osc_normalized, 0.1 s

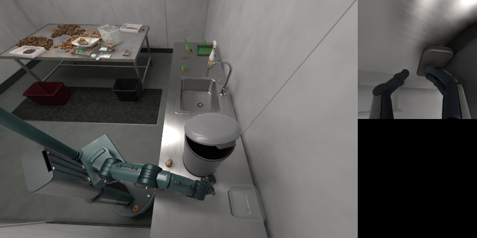R 453 -534 958, 47 -14 -87, 33 94 3, 29, tips 0 -23 122, 10 20 120, -10 22 123. Camera 225 -493 1824, 40 42 -82, 73 -68 0

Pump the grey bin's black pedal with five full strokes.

[0.001, 0.000, -0.023, 0.000, 0.000, 0.000, 0.42, 0.000, 0.000, 0.000, 0.000, 0.004, 0.007, 0.000, 0.000, 0.000]
